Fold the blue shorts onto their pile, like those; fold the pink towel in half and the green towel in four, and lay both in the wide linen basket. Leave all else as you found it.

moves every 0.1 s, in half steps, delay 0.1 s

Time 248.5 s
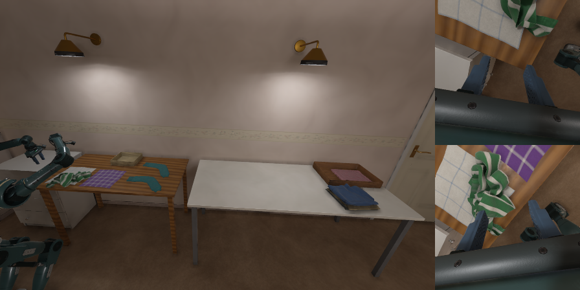C523 R195686581500598521569515429060e246649517 L128699588501599516504516401051e060661551

L534560477490504499500e519522512
L534560474490504499500
L533560475490506502500
L531560477490506502500
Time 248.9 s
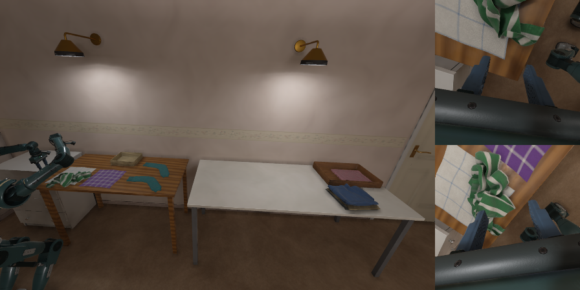C523 R195686581500598521569515429060e246649517 L135712583500600509501509400051e064666553

L531554480492504500500
L529550480492504500500
L524544482492504500500
L522538485493502499500
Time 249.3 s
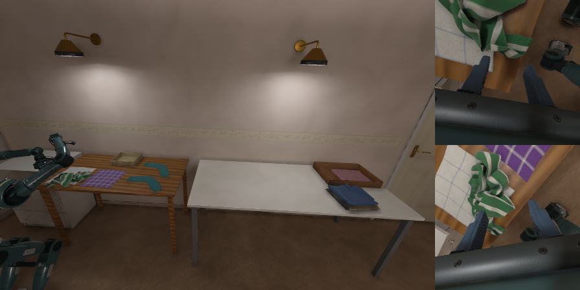C523 R195686581500598521569515429060e246649517 L141722579500600503498503400051e068671555

L516530488496502499500
L514524491497502500500
L508514494
Le503496500
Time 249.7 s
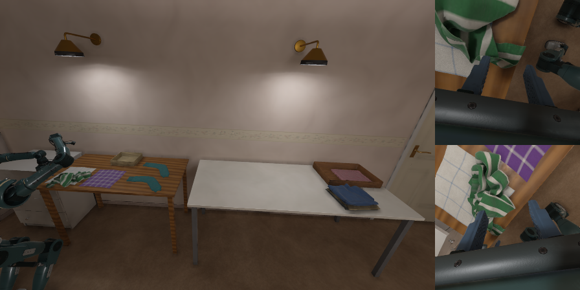C523 R195686581500598521569515429060e246649517 L144728576500600500496500400051e072675556

hold
hold
L500504500500500500485
L503510500
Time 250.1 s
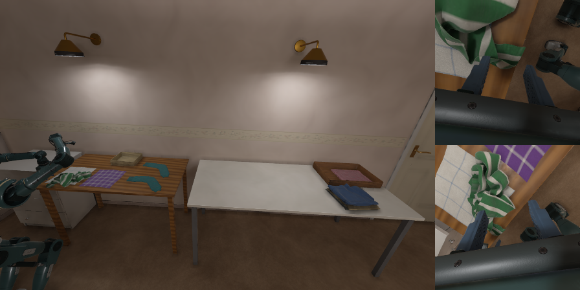C523 R195686581500598521569515429060e246649517 L144728576500600500496500400050e072674556

L504516498
L505520497
L504524496
L504528496
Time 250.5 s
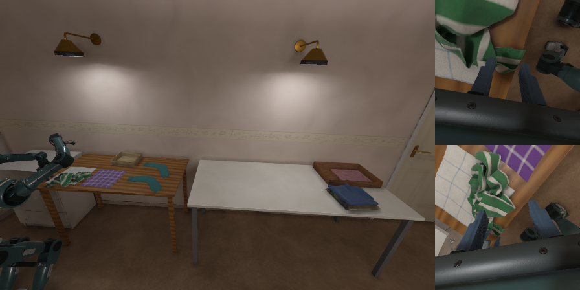C523 R195686581500598521569515429060e246649517 L145732576500600500496500400036e072677556

L503530497
L503532497
L501532499
L499532499
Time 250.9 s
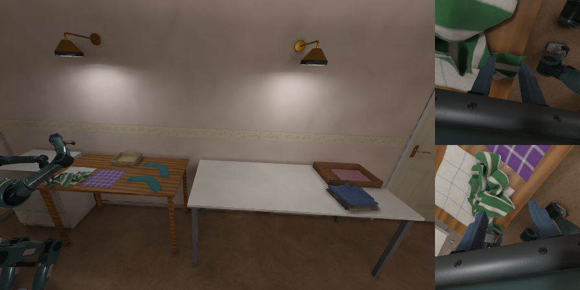C523 R195686581500598521569515429060e246649517 L146738575500600500496500400036e073679557

L497530500
L497528500e497508500
L496526499
L494522500
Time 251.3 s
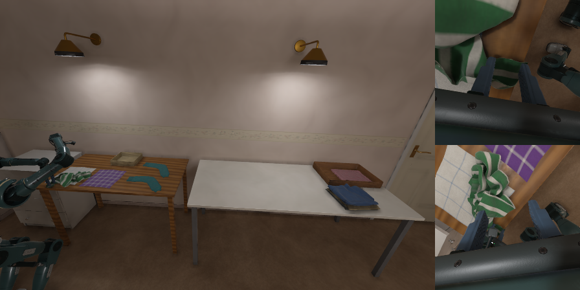C523 R195686581500598521569515429060e246649517 L145744575500600500496500400036e073682557

L496518502
L499512501
L500508500
hold
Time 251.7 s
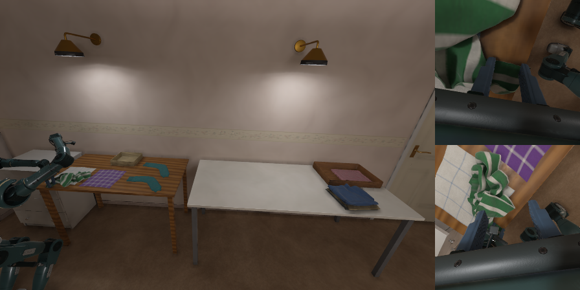C523 R195686581500598521569515429060e246649517 L144748575500600500496500400036e072684557

hold
hold
L497502500
L494506500
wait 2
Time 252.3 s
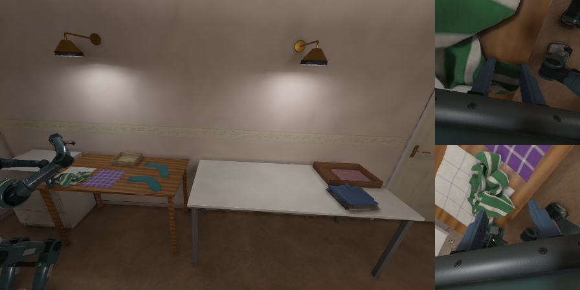C523 R195686581500598521569515429060e246649517 L144748575500600500496500400036e072685557

hold
L499504501
L499506501
L500506500
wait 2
L500506500499500501495
hold
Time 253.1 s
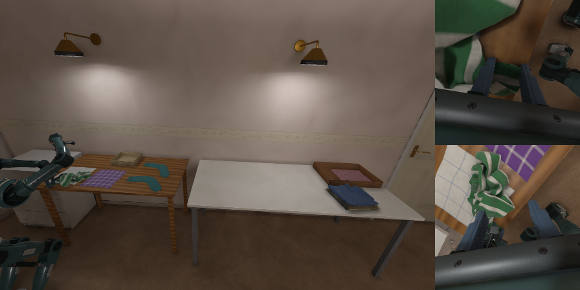C523 R195686581500598521569515429060e246649517 L144749575500600501496501400036e071685557

hold
hold
L499506499499500499494
hold
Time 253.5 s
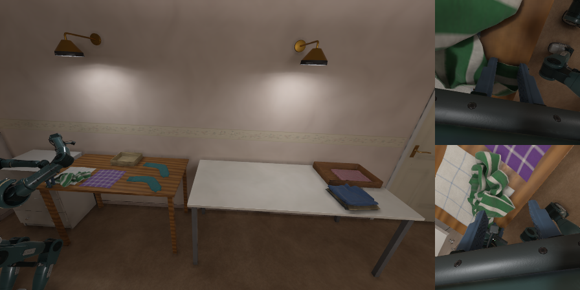C523 R195686581500598521569515429060e246649517 L144749576500600501496501400026e072685557

hold
hold
L500508497499500501495
hold
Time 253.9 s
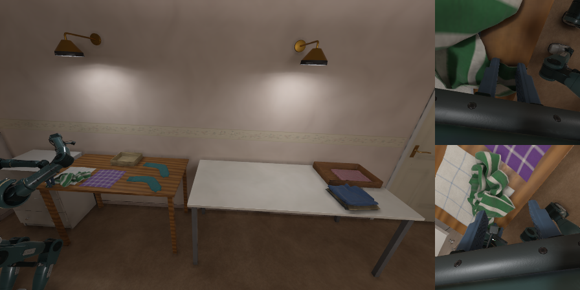C523 R195686581500598521569515429060e246649517 L144749576500600501496501400021e072685557

hold
hold
L499508499497500500490
L499508499497500500490
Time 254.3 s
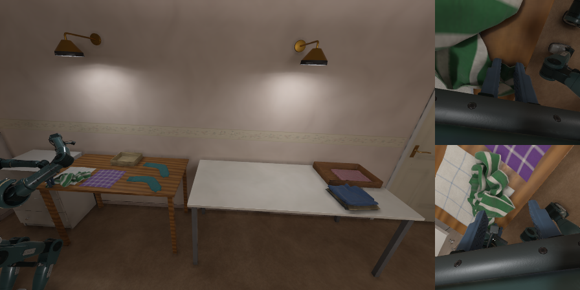C523 R195686581500598521569515429060e246649517 L144749576500600501496501400020e072685557

L500508497497500500494
L500508497497500500495
hold
hold
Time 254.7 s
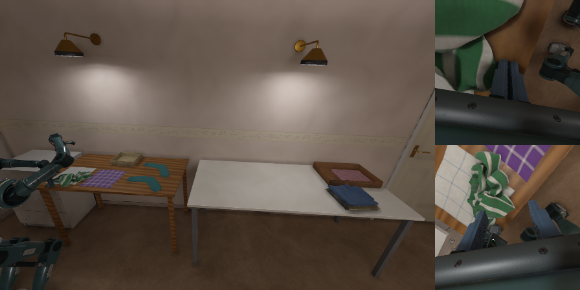C523 R195686581500598521569515429060e246649517 L144749576500600500496500400003e072685557

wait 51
R503500500 L499498499
R507500498 L500490500
R511500497 L501480501
R511500497 L503472503
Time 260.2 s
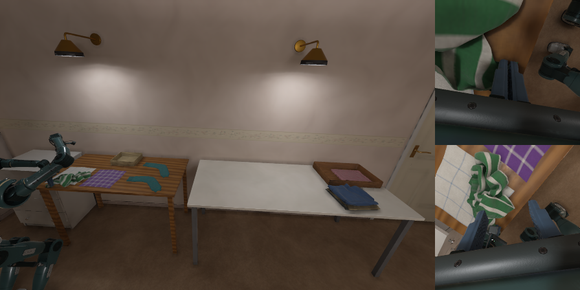C523 R196686581500598520569515429060e246649516 L144748576500600500496500400003e072684557

R511500497 L502468504
R512500495 L503468505
R515500495 L503466505
R515500495 L505462507
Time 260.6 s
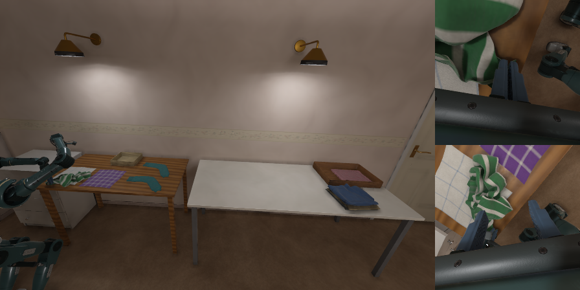C523 R199686580500598521569515429060e248650515 L144741577500600500496500400003e072681557

R515500495 L506458508e507476498
R515500495 L508458509500498500500e508472497
R517500493 L509456514
R517500493 L509456514500498500500
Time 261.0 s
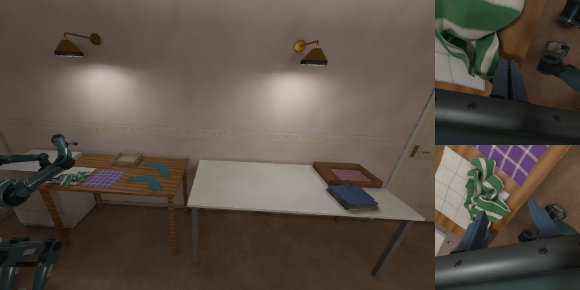C523 R202686579500598521569515429060e250652513 L146732579500600500497500400003e074676556

R518500495500502500500 L509454516
R519502493 L511454518500498500500
R519502493 L511454518500498500500
R519500493 L511454518500498500500
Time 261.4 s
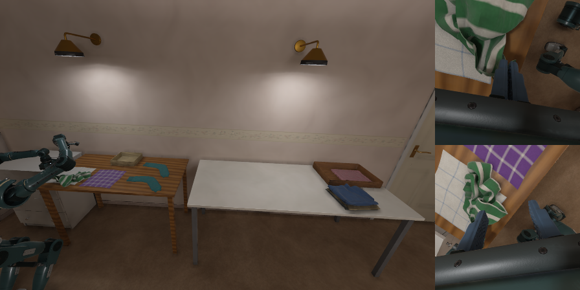C523 R206686578500598521568515428060e252653511 L147723582500600500498500400003e077673556

R519500493 L509454516500496497500
R519500493 L508454515501494496500
R518500495 L508454515501494496500
R518500495 L509456516501494496500e514476494
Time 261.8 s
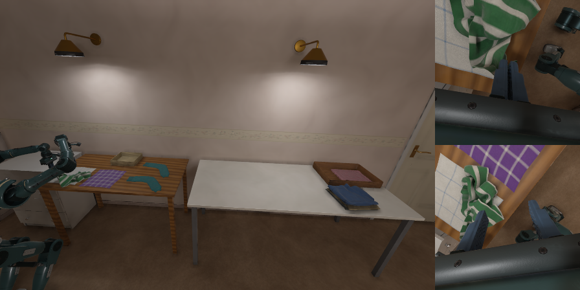C523 R210686576500598521568515429060e254654509 L150713585501600500501500400003e081669555

R519500493 L509458516501494496500e517474493
R518500492 L508458515501494496500
R517500493 L506460514500494494500
R515500495 L506462514500494494500
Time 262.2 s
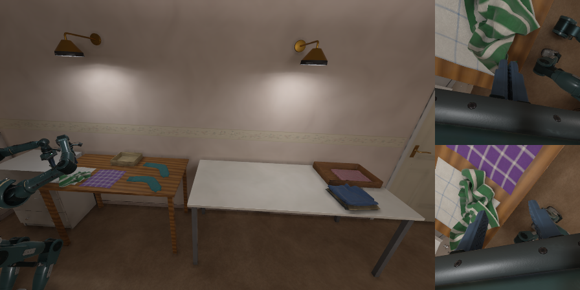C523 R214686575500598521568515428060e256656506 L152703589505600501506501400003e084663553

R515500495 L508466512500494497500
R515500495 L508468512500496497500
R515500495 L506470511500496497500
R514500496 L505474510500496497500
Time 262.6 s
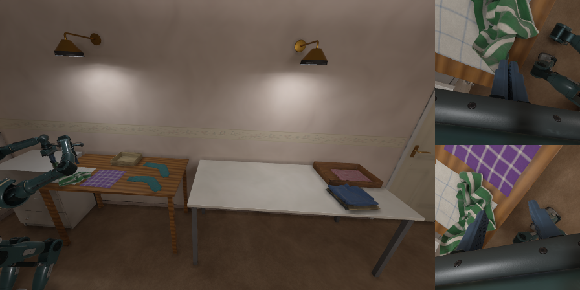C523 R218686574500598521568515429060e258657504 L153696592508600501510500400003e088661552

R512500495501502499500 L503476508500496497500
R511500497 L503478508501496496500
R510500498 L505480507501496499500
R510500498 L503484505501498499500
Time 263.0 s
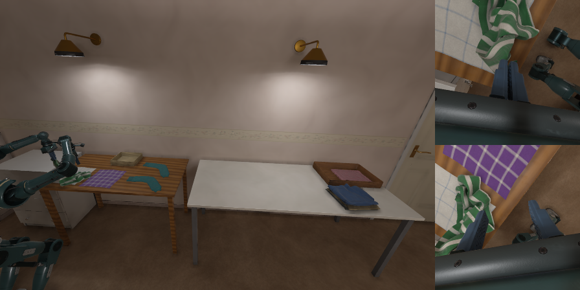C523 R220686573501598521568515428060e259658503 L154691593510599501513500401003e091659551

L502492504
hold
hold
hold
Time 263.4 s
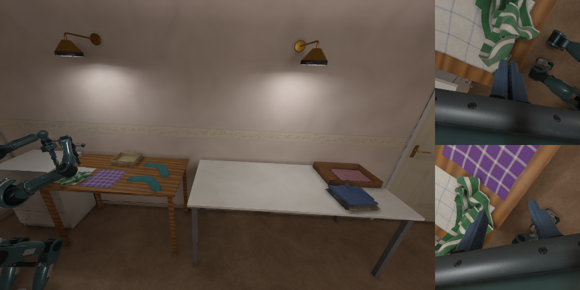C523 R221686573501598521568515428060e259659503 L154689594510599502513500401003e091658551

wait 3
L501492501503498500500
L503484503506496500500
L504478504507496498500
L504476504508494500500
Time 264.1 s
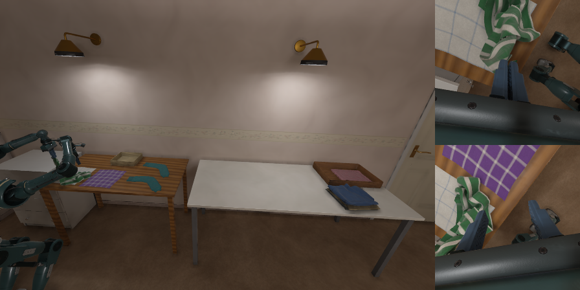C523 R221686573501598521568515428060e259659503 L155686595511599505515503401003e092657550

L506474505510494498500
L506470505513494498500
L507466507513494498500
L507464507513492498500
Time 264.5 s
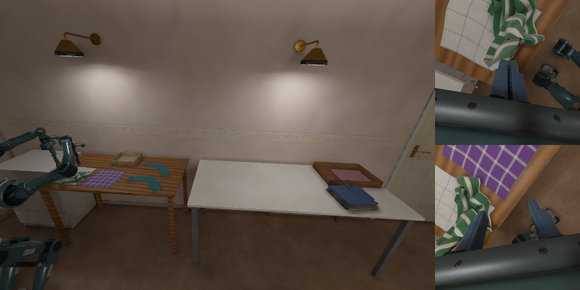C523 R221686573501598521568515428060e259659503 L156680596512598514520511403003e092654548

L507462507515492498500e502470486
L507458507517492499500
L507456507518492498500
L509456508517490496500
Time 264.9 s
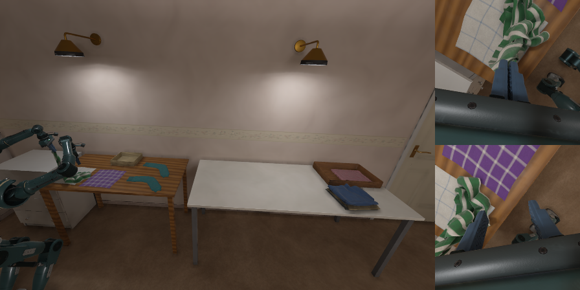C523 R221686573501598521568515428060e259659503 L158673597512596524525521405003e093649546

L508454509517490496500
L507452507517492496500
L509454505517492496500
L509454505515492492500
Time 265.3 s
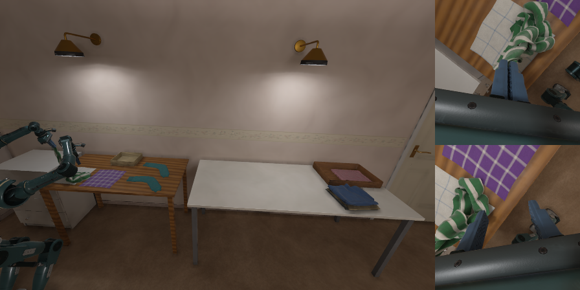C523 R221686573501598521568515428060e259659503 L160662599513592538532533411003e094644542

L510454506515492489500
L509452508513492488500
L509456505513492488500
L510456504513494488500
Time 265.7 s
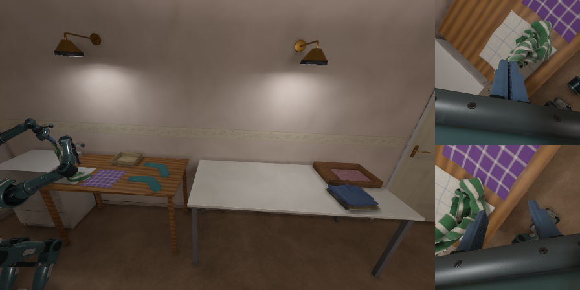C523 R221686573501598521568515428060e259659503 L162652600518586548540538417003e095640540

L507460504511494488500
L507462504511494488500
L507464504511494491500
L506466502511494491500e501482487
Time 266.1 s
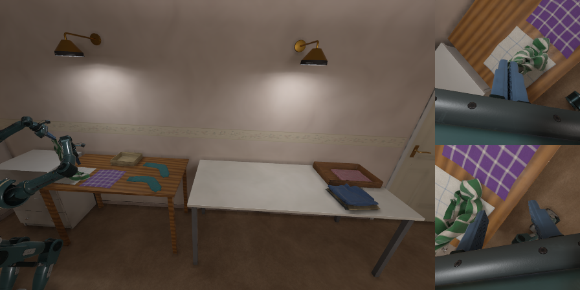C523 R221686573501598521568515428060e259659503 L163644601522580556547541422003e095638538

L506470502508494491500
L503472503507496493500
L504478501507498495500
L504482501507498495500
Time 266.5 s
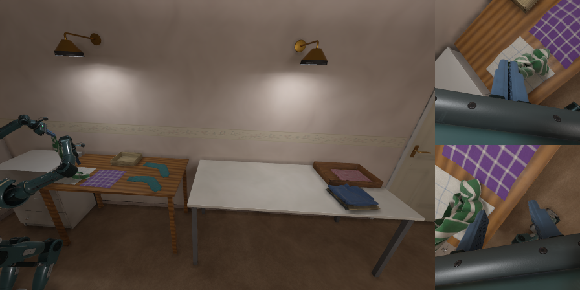C523 R221686573501598521568515428060e259659503 L164639601525576560551542425003e095636536

L501488501
hold
L500500500
hold
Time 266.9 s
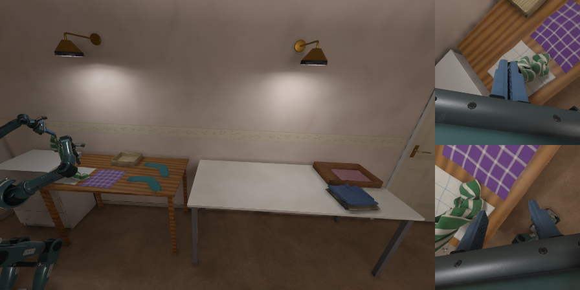C523 R221686573501598521568515428060e259659503 L165636601525574562552543427003e095635535

hold
R500496500e497490500 L500496500
R500488500e497482497 L500488500e501488499
R500478500e499474499 L500478500e500476500
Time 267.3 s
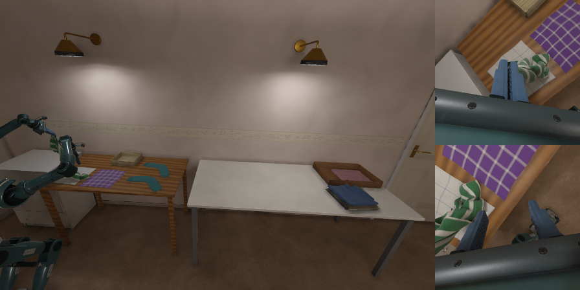C523 R221685573501598521568515428060e259658502 L165636601525574562552543427003e095635535

R500468500e500466500 L500468500e500466500
R500458500e500460500 L500458500e503460500
R500450500e499456501 L500450500e508456497
R500448500e497454503 L500448500e510456495
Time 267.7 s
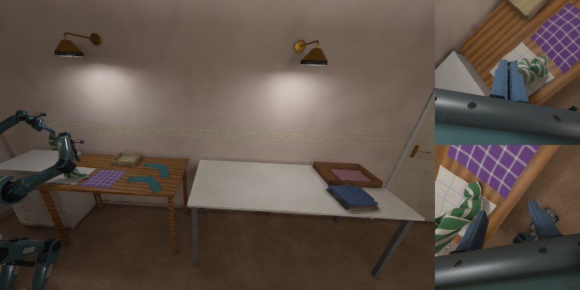C523 R221676573501598521568515428060e259649502 L165627601525574562552543427003e096626535

R500454500e499456501 L500454500e505458497
R499460499e500458500 L500458500e501460499
R500462500e500460500 L500462500e499460501
R500460500e499460501 L500460500e500460500
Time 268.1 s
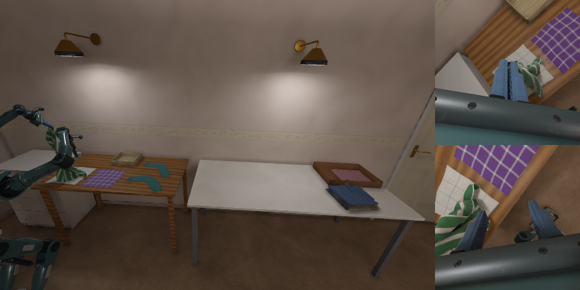C523 R221667573501598521568515428060e258642502 L165618601525574562552543427003e097619534

R500460500e500460500 L500460500e500460500
R500462500e500462500 L500462500e499460501
R500464500e501462501 L500462500e497460503
R500460500e500460500 L500460500e499458501
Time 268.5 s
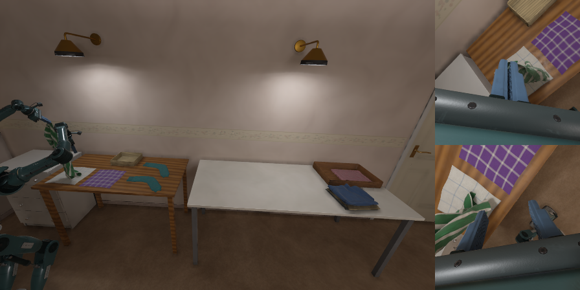C523 R221659573501598521568515428060e258633502 L165610601525574562552543427003e097611534

R500456500e500456500 L500456500e501458499
R500458500e500458500 L500458500e500458500
R500460500e500458500 L500458500e500458500
R500460500e500458500 L500458500e500458500
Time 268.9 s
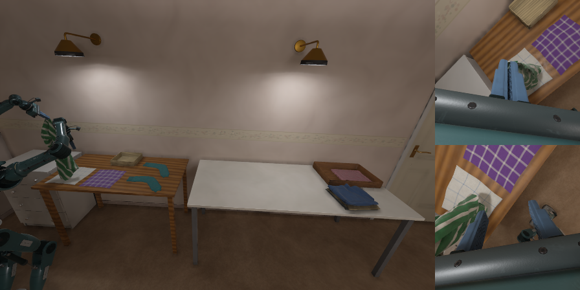C523 R221650573501598521568515428060e259625502 L165601601525574562552543427003e097602534

R500460500e500458500 L500458500e500458500
R499458499e500458500 L500458500e500458500
R500458500e500458500 L500458500e500458500
R500458500e500458500 L500458500e500458500
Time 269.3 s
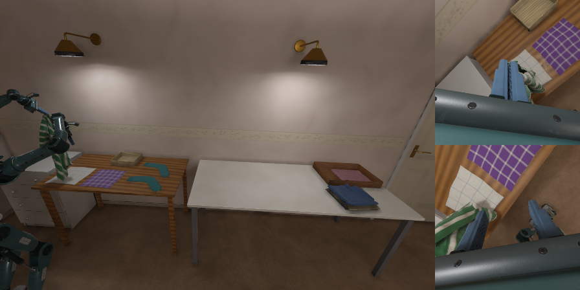C523 R221640573501598521568515428060e259613502 L165591601525574562552543427003e097591534

R500460500e500460500 L500460500e499458501
R500462500e500460500 L500462500e496458502
R500468500e503462500 L500468500e492460506
R500476500e503470500 L500476500e490468505
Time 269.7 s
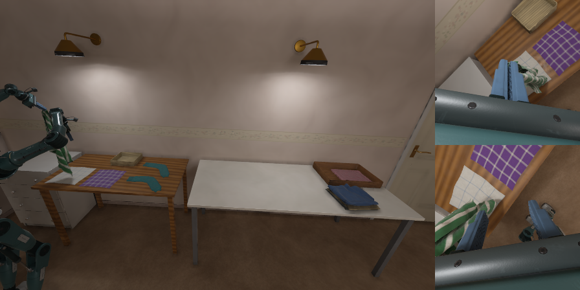C523 R221632573501598521568515428060e259605502 L165583601525574562552543427003e096582535

R500488500e501484499 L500488500e495482503
hold
hold
hold
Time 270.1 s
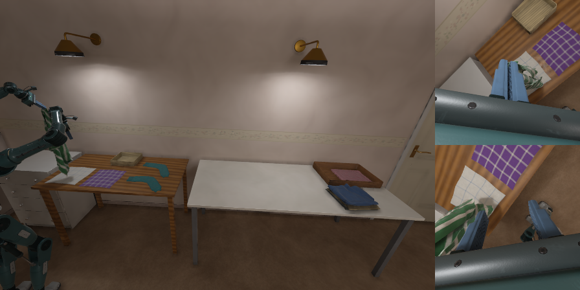C523 R221631573501598521568515428060e259603502 L165582601525574562552543427003e095580535

hold
hold
R500498500
hold
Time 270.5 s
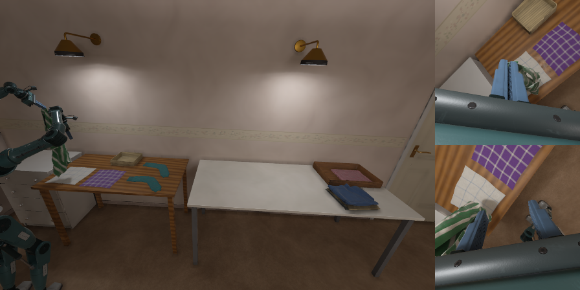C523 R221631573501598521568515428060e259603502 L165582601525574562552543427003e095580535

hold
hold
hold
hold
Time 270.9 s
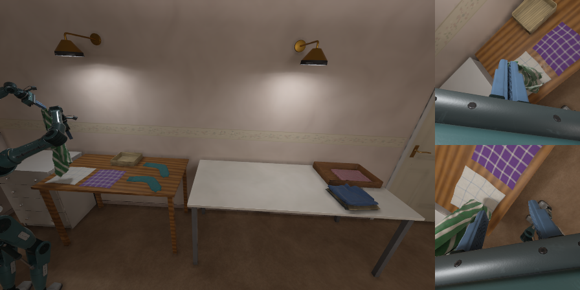C523 R221631573501598521568515428060e259603502 L165582601525574562552543427003e095580535

hold
hold
hold
hold
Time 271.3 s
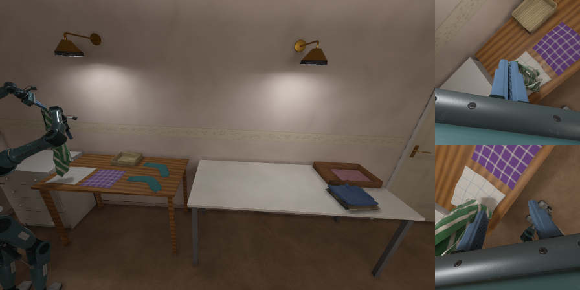C523 R221631573501598521568515428060e259603502 L165582601525574562552543427003e095580535

hold
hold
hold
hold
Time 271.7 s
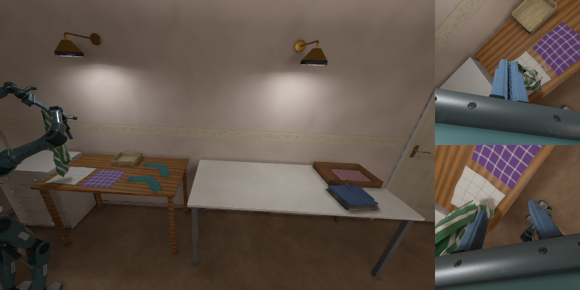C523 R221631573501598521568515428060e259603502 L165582601525574562552543427003e095580535

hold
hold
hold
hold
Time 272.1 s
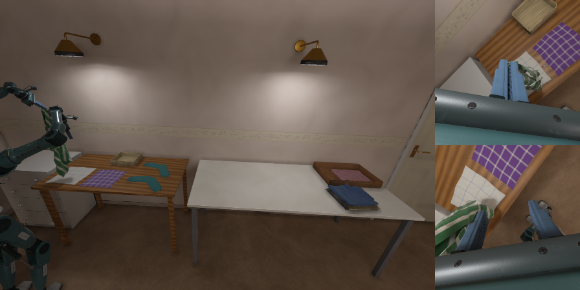C523 R221631573501598521568515428060e259603502 L165582601525574562552543427003e095580535

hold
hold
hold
R499502499499504507490
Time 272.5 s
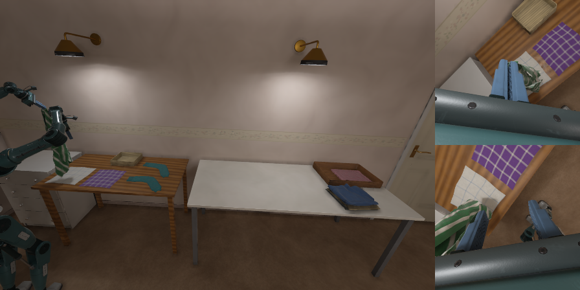C523 R221631573501598521568515428060e259603502 L165582601525574562552543427003e095580535

R496504496498510514500
R494506495498514517500
R493508493498516517500
R491508495497516519500
